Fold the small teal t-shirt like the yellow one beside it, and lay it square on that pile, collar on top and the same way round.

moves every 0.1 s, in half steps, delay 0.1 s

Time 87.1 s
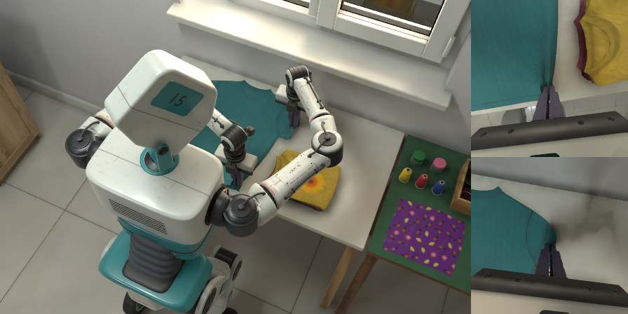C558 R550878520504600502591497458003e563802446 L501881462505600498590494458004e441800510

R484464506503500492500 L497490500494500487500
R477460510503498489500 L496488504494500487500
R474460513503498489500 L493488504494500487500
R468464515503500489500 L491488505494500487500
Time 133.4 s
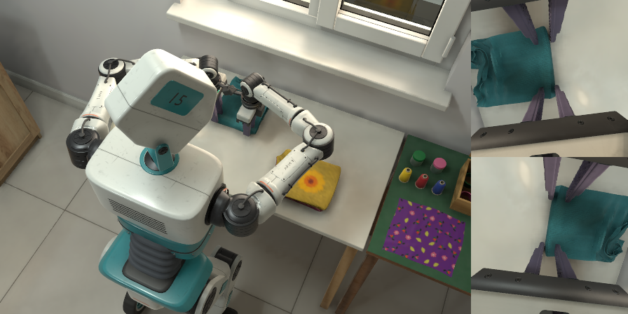C558 R511880516496600505543497590028e558802452 L482880530506600499458502409028e403814525

R500508500496498501500 L500510500
hold
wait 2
L499504501
hold
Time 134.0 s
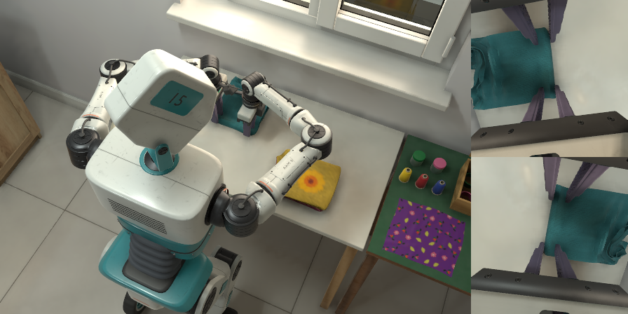C558 R511881516496600503542500591028e557803453 L482881530506600498458501409028e404815525

hold
R500506500504502499500 L500504500503500500500
R500506500507502496500 L500506500509500498500
R499504499507500496500 L499506501510500496500
R500506500507500496496 L499506501507500496496
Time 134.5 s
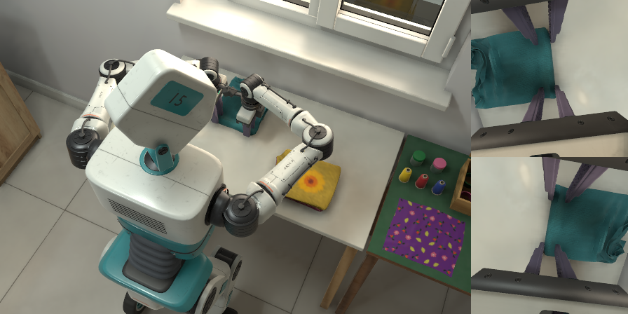C558 R511881516498600506543495590028e557803453 L483881530507600502458505410028e403815525

R501506501
R503504503501500499490 L501504504501498499490
R504504504500500500490
R504504504500500500497 L501504504500500500497
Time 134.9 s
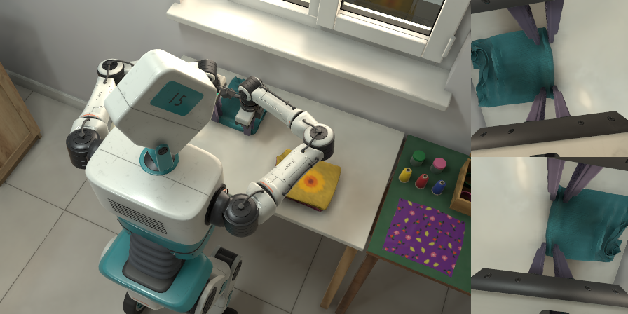C558 R511881516499600509542492590019e558803452 L483881531509600505458508409018e402815525

R504504504 L501504507
R504504504500500500492 L501504507501500501495
R504504504 L503504506
R504506504500500500497e497496503 L503504506500500500496
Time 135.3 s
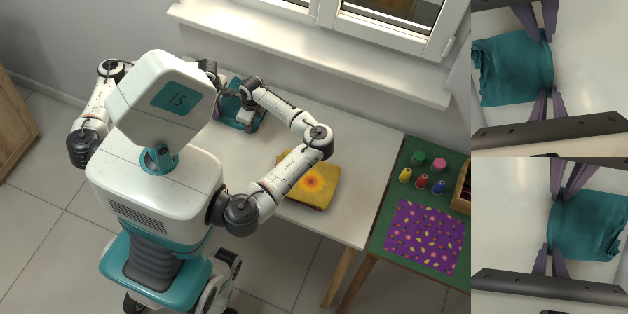C558 R511881517499600510542492590012e558803452 L483881531508600505458508410013e402815525

R504504504 L501504507
R504504504 L501506507
R504506504
hold
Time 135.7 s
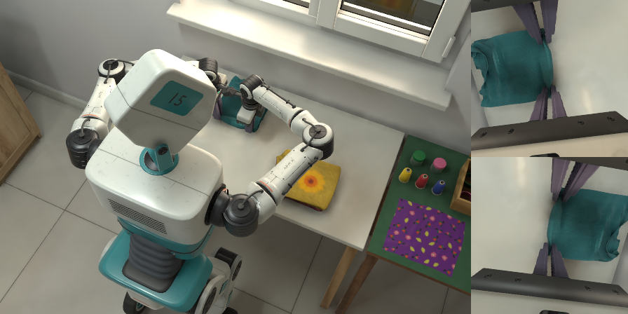C558 R512881518499600510542492590008e558802452 L484881532509600505458508410010e403815525

hold
L500506503501500501495
L500506503501500501495
L498504504500498500495
L498506504
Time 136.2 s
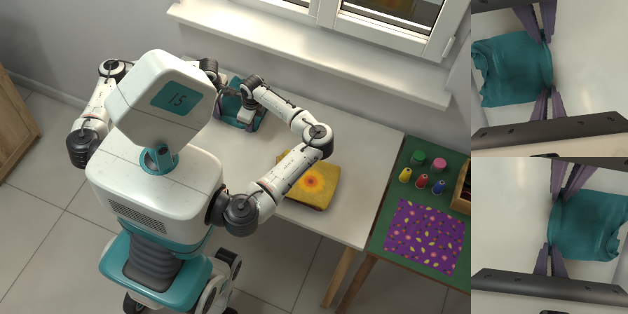C558 R512881518499600510542492590008e557802452 L484881532508600505458508410007e403815525

L500508503
hold
hold
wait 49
R503500503 L500504503
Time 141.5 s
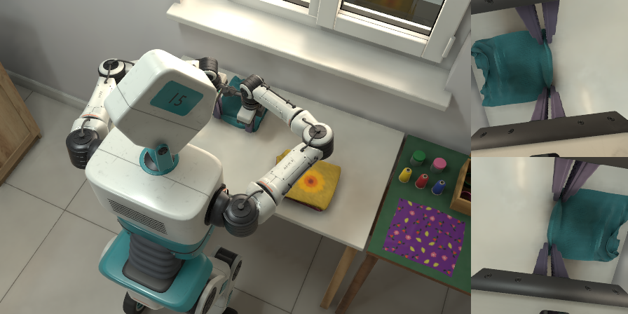C558 R512881518499600510542492590008e557802452 L484881533509600505459508409007e403815525

R504494504 L500498503499500501500
R504488504499500501495 L501490504
R501482504 L500484506
R503476506 L501478504
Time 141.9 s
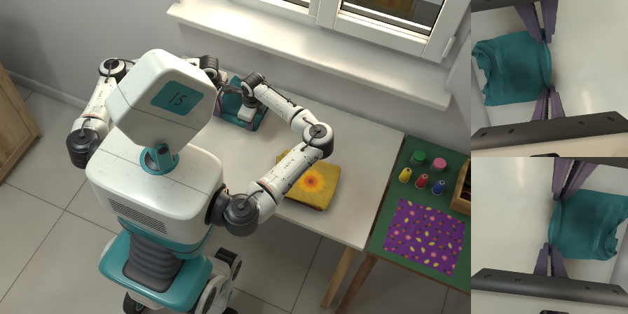C558 R512879519498600509542493590007e557801452 L484879533508600504458507409007e403814525

R503472506 L503472506
R504466507499500501500 L504466507499500501500
R505462509 L504460510
R504458510 L505458509497502500500
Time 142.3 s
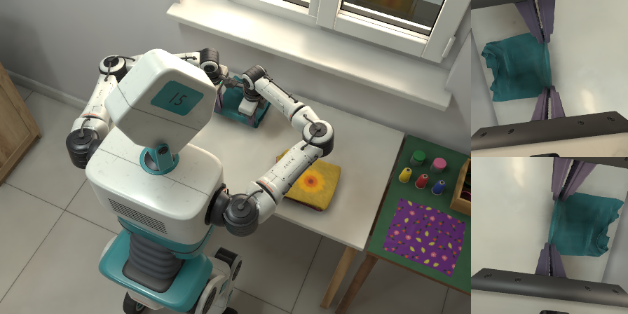C558 R513872520497600508542494590003e557799453 L484872535507600503459506409007e404811525

R504454510497500500500 L505454509
R504448510e490474507 L504450510e508468503
R505448509499500501500e493470501 L504446510499500501500
R505444509 L502444509
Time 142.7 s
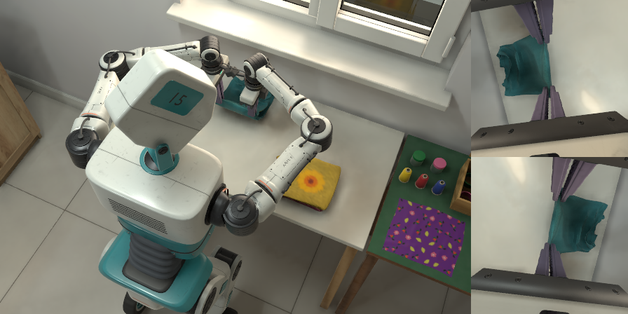C558 R514862522497600507542495590003e555795454 L485862537508600502458505410007e406806525

R504442507499500501500 L504442507
R503442506 L503440506499500501500
R501442504499500501500 L501442504
R503442503499500501500 L501442501
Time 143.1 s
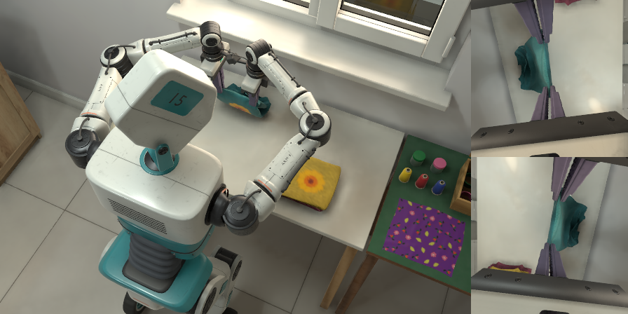C558 R514849524496600506542496591003e554789454 L486849538507600501458503409007e409800525

R501442501497500500500 L500442500497500500500
R497444497497500500500 L497444497
R496448493499500501500e490470498 L496448496e502466496
R498452491499500501500 L496452490499500501500e502460493
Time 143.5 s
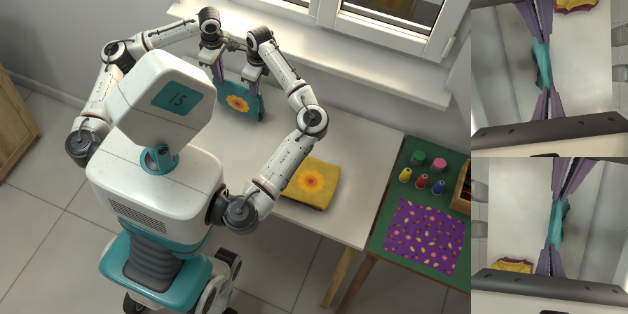C558 R514837523495600505542498591003e551784455 L486837538507600499458502409007e411794524

R496454490 L495456488e499460493
R495460488499500501500 L495460488e495458491
R494464487 L494464487e492460491
R495468486 L494468487497500500500e493472493
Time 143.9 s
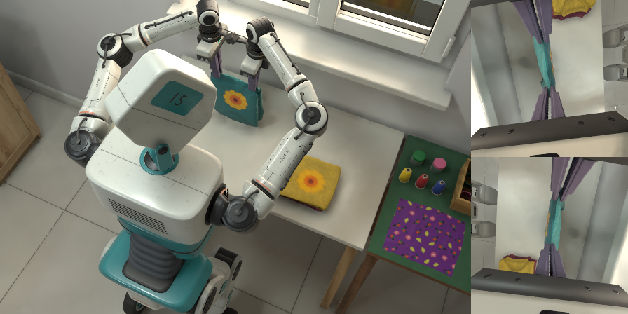C558 R513827521494600504542499591003e550778453 L485827535506600498458501409007e411785522

R494474487499500501500 L494472487e496482496
R495480488 L493480490e495484497
R496484490 L493484490e495484497
R497492494 Le497490497
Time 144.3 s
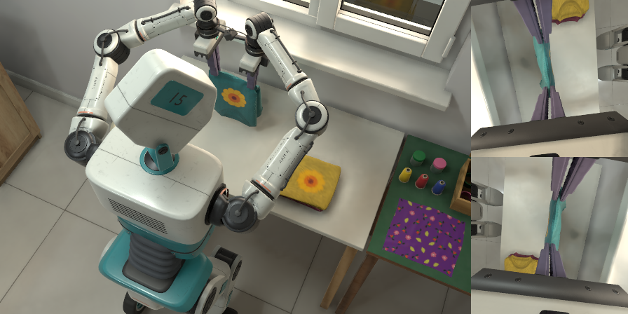C558 R512822518494600504542499591003e550775452 L483822533507600497458500409007e409780521

hold
R500500500
hold
hold
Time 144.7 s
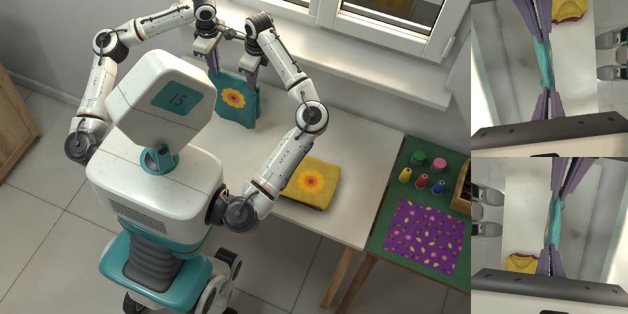C558 R512821518494600503542500591003e550775452 L483821532506600497458500409007e409778520

hold
L500500500
hold
hold
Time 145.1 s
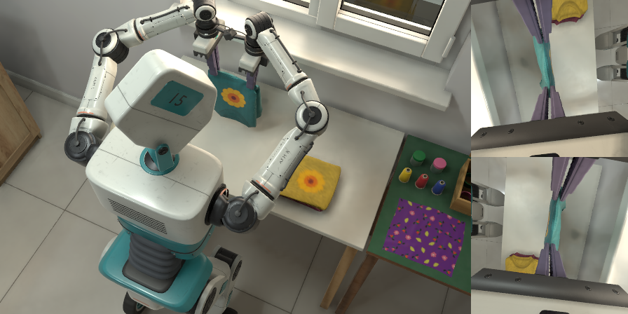C558 R512821518494600503542499591003e550775452 L483821532507600497458500409007e409778520

hold
hold
hold
hold
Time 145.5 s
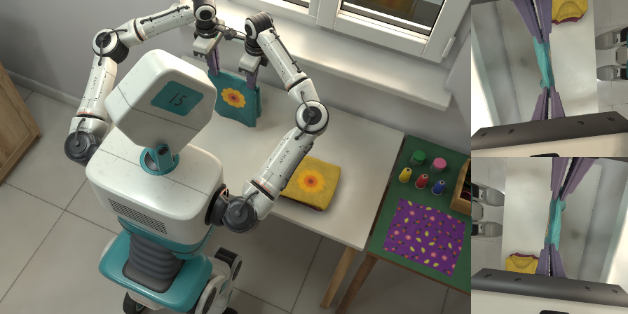C558 R512821518494600503542500591003e550775452 L483821532507600497458500409007e409778520

hold
hold
hold
hold
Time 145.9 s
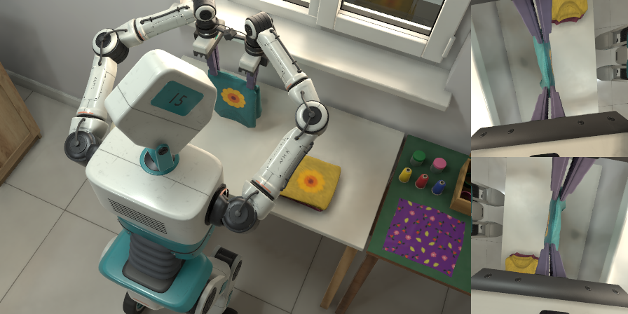C558 R512821518494600503542500591003e550775452 L483821532507600497458500409007e409778520

R492498497499504501500 L492498500499504501500
R481498493497506503500 L483498499497506503500e492490500
R472498490496508504500 L477498499498508504500e485486498
R467498487496508504500 L473496497497510505500e485486498
R461496487496510504500 L468496497495514507500e483484496
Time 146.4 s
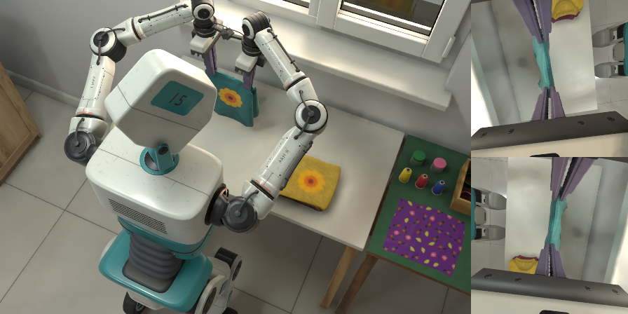C558 R508821517492600502546502589003e549775452 L480821532505600496455498411007e407777520

R457496485495512507500 L463496498495514507500e478482496
R451496482495514507500 L459496496495514507500e476488497
R447496480494516508500 L458496495495516507500e476488497
R443494481494516508500 L455496497494518508500e476484494
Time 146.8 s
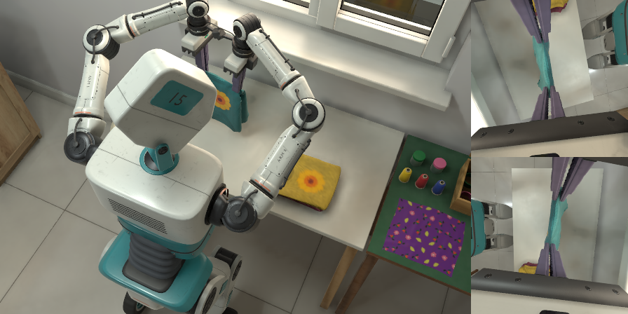C558 R499820513488599500553507584003e547774453 L472820531499600492446493416007e403774520

R440494481494516508500 L452494497494520508500e478480493
R436496479494518508500 L451494496492520509500e475478490
R433494479494520511500 L449494494492520509500e478478490
R432494478494520511500 L448494493492520509500e475480490
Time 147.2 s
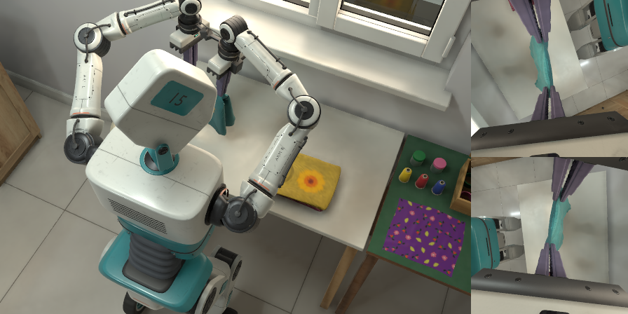C558 R486819509482598497563513576003e544773455 L462819530492599488435486425007e397770518

R432494478492520509500 L447494491492522509500e475480490
R429494478492520509500 L445494493494522511500e477480489
R426494477494520511500 L444494494494522511500e478480487
R426494477492520512500 L447494494492522509500e477480486
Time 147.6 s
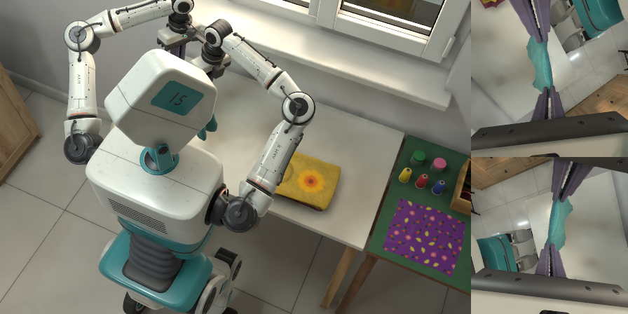C558 R471818504475597495573522565003e540771457 L450818529483597485426477437007e392765516

R426494477492520512500 L447494491492522509500e478480485
R427494482492520509500 L447494491494522511500e480480486
R429494480492520509500 L448494493494522511500e481480485
R429494480494520511500 L449494492492522509500e481478482
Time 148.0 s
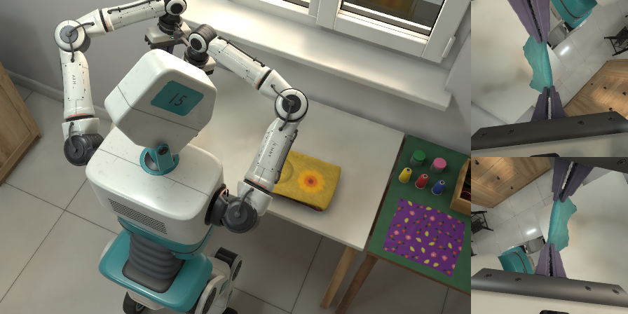C558 R455817499467594495580531552003e535770459 L439817527473595484418469452006e386761513

R432494481494518511500 L451494490492522509500e481480482
R433494482492518509500 L452494492492520509500e483482483
R436496485494518508500 L454494490492518509500e481490488
R438496485495516510500 L458494492494518508500e479496492
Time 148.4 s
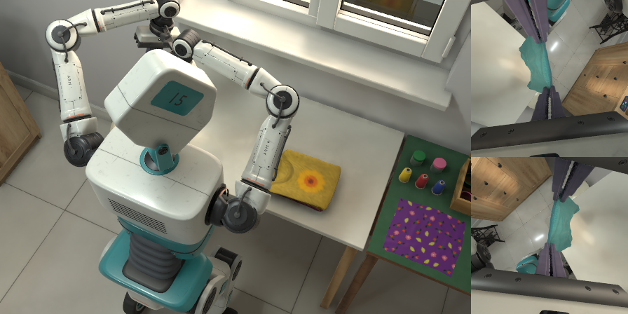C558 R439815495460591495584539538003e530768461 L428815525464592483414461467006e382757509

R443494484495514510500 L461496492497518508500e481494490
R448494487495514507500 L464496492495516507500e485488486
R452496489495514507500 L466496492495514507500e487486485
R457496491495512507500 L469496493495512507500e489488485
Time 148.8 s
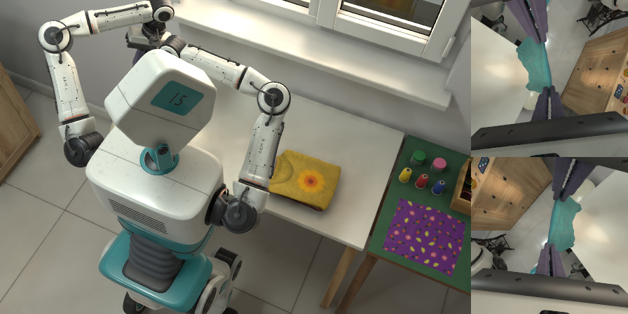C558 R427814492454589497585545527003e524767462 L419814523457589485413455480006e378755506

R462498491497510505500 L473496494495510507500e491488487
R469498495497508505500 L479498495496510504500e492490488
R476498494498506504500 L483498496497508503500e492494491
R486498496
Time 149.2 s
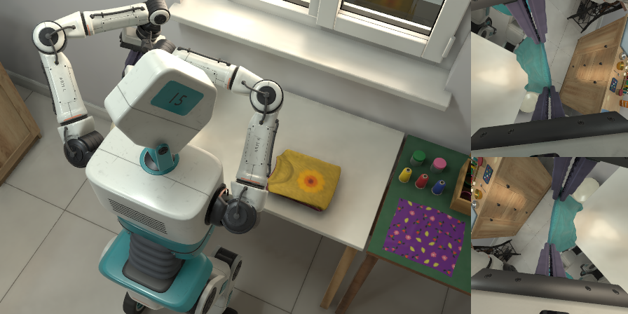C558 R418814490451587498585549519003e520765462 L413814522452587486414451489006e375752504

R496498498500502500500
L500500500
hold
hold
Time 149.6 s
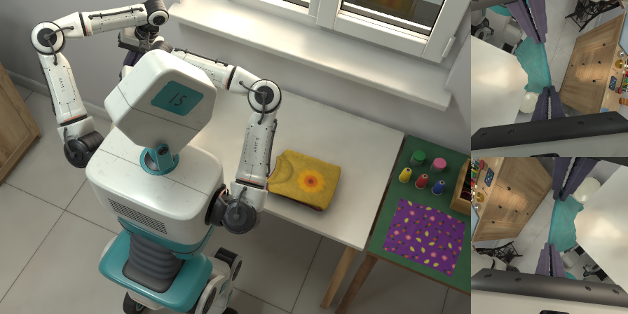C558 R417814490450587499585549517003e519765462 L412814522452586486414450490006e375752503

hold
L500500500500502500500
hold
hold
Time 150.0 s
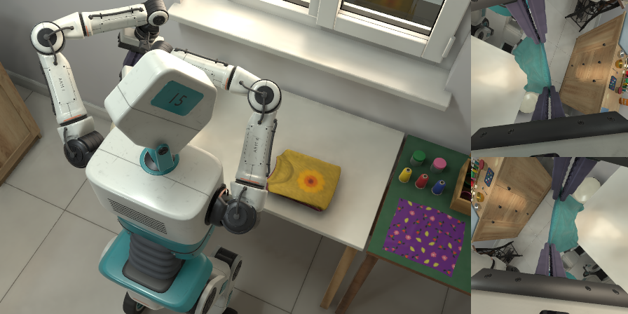C558 R417814490450587499585549517003e519765462 L412814522452586486414450490006e375752503

hold
hold
hold
hold
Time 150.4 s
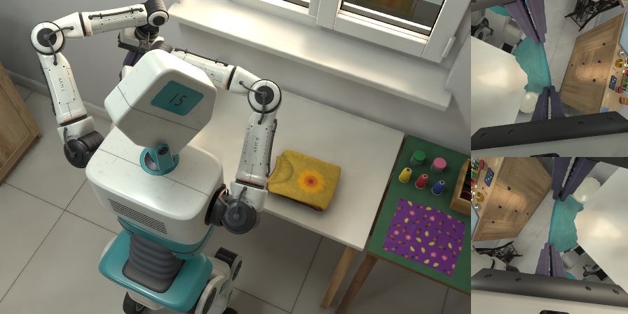C558 R417814490450587499585549517003e519765462 L412814522452587486414450491006e375752503

hold
hold
hold
hold
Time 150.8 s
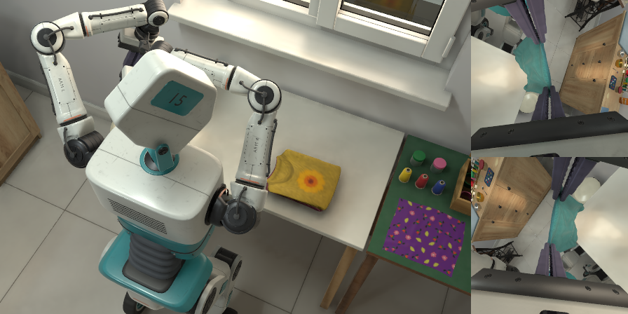C558 R417814490450587499585549517003e519765462 L412814522452587486414450491006e375752503

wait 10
B499500496
B499500490
R500500500 B498500482
B497500475
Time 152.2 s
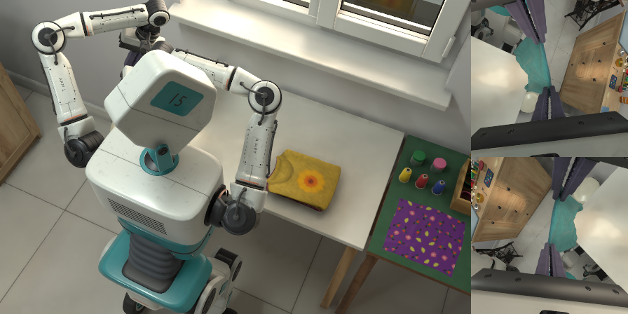C558 R418814490450587499586549516003e520765461 L413814522452587487414450492006e376752504

L503500500 B496500469
R501500499 B495500462
B494500456
B493500449
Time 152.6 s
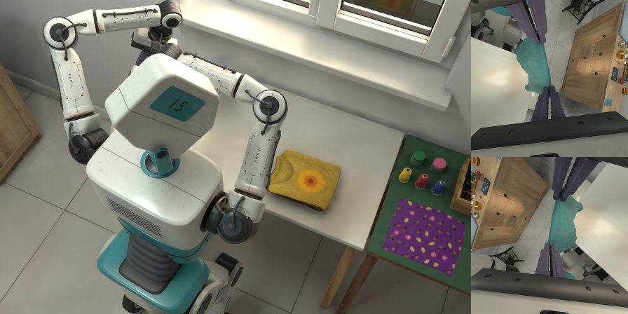C558 R424814490450587504587549508003e523765452 L423814523451586492413450500006e384752508

B492501444
B492501439
R500500500 L500500500 B491501434
B491500430
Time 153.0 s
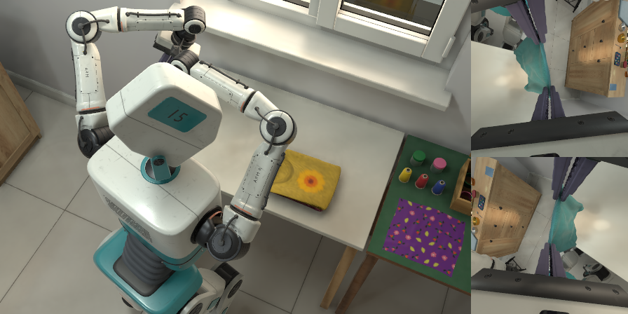C558 R436814490452587512587549493003e527765435 L440814522450586500414450514006e400752514

B490500426
B490501423
B489501420
R500500500 L500500500 B489501419
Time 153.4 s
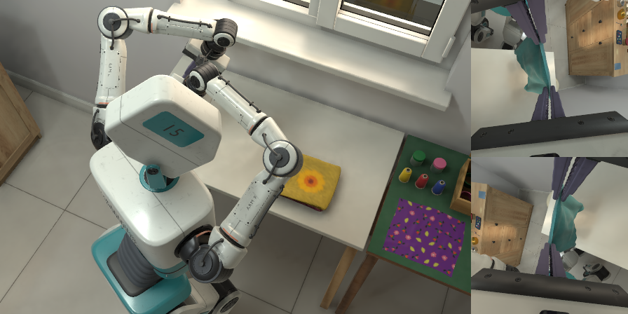C558 R452814486455587523583550474003e529765412 L463814516451586511420450533006e421752518

B489501417
R501500499500502500500 B489501417
R500500500 B489501417
B489501417
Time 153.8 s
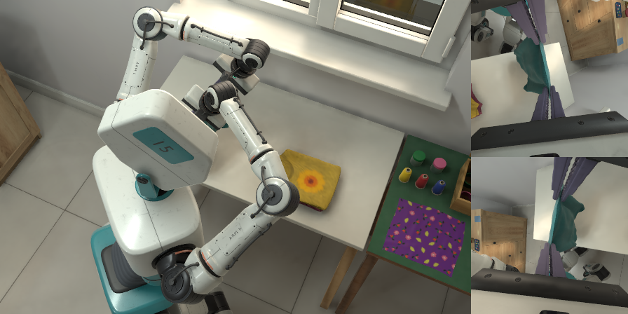C558 R468814477463587533574550454003e524765387 L486814504455586523431450552006e446752516

B489501418
B489500420
B490500423
B491501426
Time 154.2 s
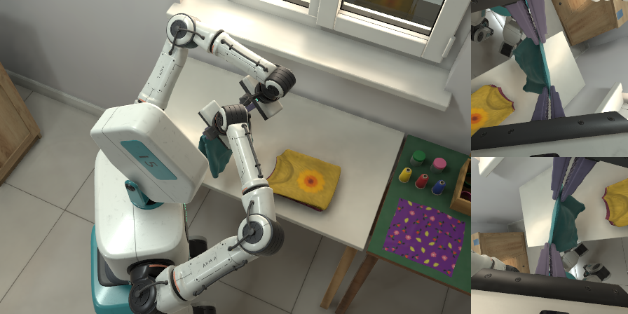C558 R481814465472587542560550437003e513765364 L505814486462586533446450567006e469752508

B491501429
B491501434
B491500439
B492500443
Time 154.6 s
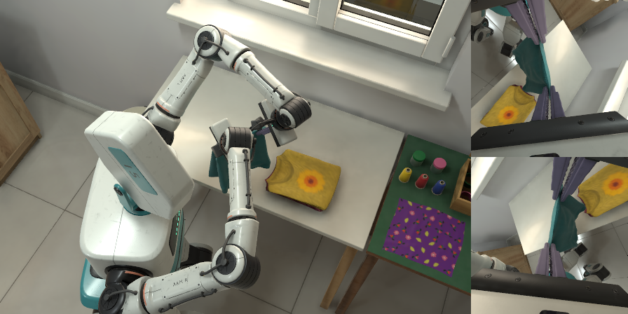C558 R489814453482587547545550426003e499765347 L518814468470586541461450578006e488752496

B493500449
B494501455
B495500461
R499500501 L500500503 B496500468
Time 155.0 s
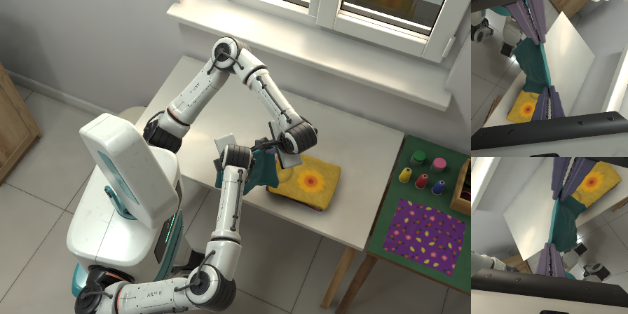C558 R494814442489587549532550419003e486765336 L524814453477586545474450583006e499752486

B497500475
B498500482
R500500503 L500500503 B499500489
hold
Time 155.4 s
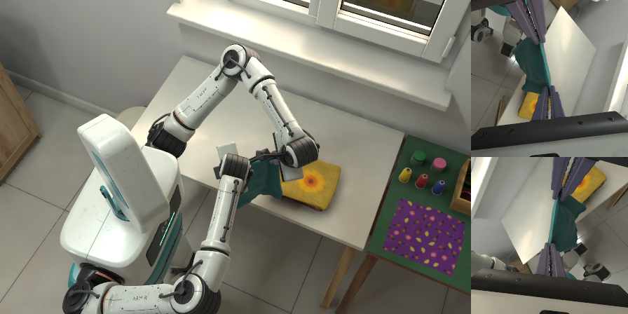C558 R495814437493587550526550417003e479765332 L527814445481586547481450585006e504752480

B507500500
B518500501
R504500499501498501500 B530500500
B540500500
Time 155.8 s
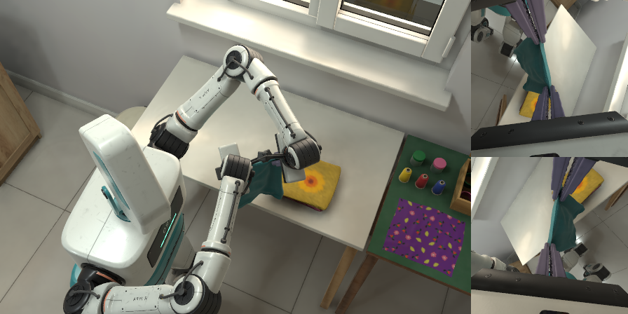C558 R498814436494587549525549417003e482765330 L529813444482587547481450585006e507752479

R501500499 B549500500
B556500500
B561500500
B564500501
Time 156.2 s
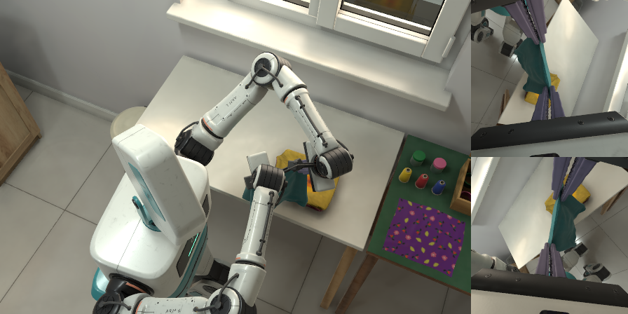C558 R518814429493586550526550417003e501765324 L549814437482587547481450585006e527752472

B565500501
B563500501
B559500500
B553500500
